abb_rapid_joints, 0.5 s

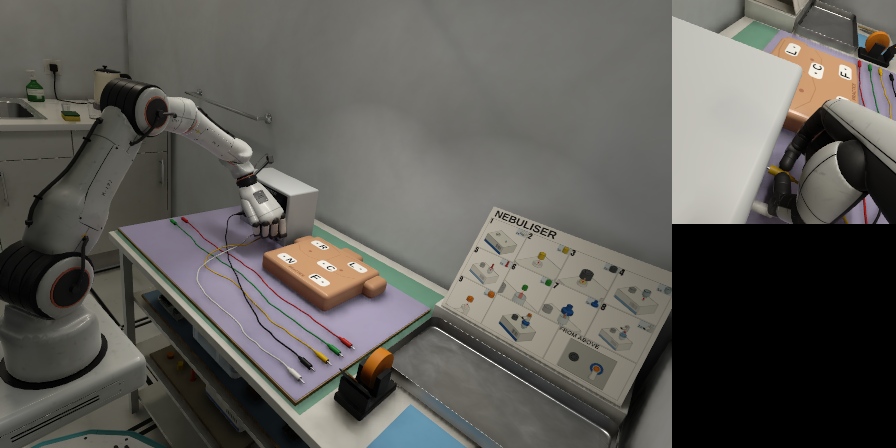R joints -22 32 86 -58 79 118, 709 121 847, 31 11 -94, -8 -99 -14, 0, tips 25 52 155, 26 78 157, 9 64 89, -14 61 80, -32 59 72. Torso joints 400. Base. Camera -98 -721 1424, 74 54 -39, 64 -75 16
MoveAbsJ [-22.0,32.4,86.0,-58.4,78.5,117.7], vmax, fine, tool0;
g_MoveTo 0.0;
Set_thumb [24.8,52.3,155.2];
Set_index [26.0,78.1,156.8];
Set_middle [9.4,64.0,88.5];
Set_ring [-14.2,60.7,79.6];
Set_little [-31.7,59.2,72.2];
Set_torso [400.1];
Set_base [0.0,0.0,0.0];

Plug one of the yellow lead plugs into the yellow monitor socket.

MoveAbsJ [-21.6,33.7,83.9,-58.5,79.1,116.7], vmax, fine, tool0;
g_MoveTo 0.4;
Set_thumb [28.8,77.3,140.2];
Set_index [31.0,55.1,140.8];
Set_middle [9.4,63.9,89.0];
Set_ring [-14.3,60.7,80.0];
Set_little [-31.1,59.3,72.0];
Set_base [0.0,0.2,0.0];
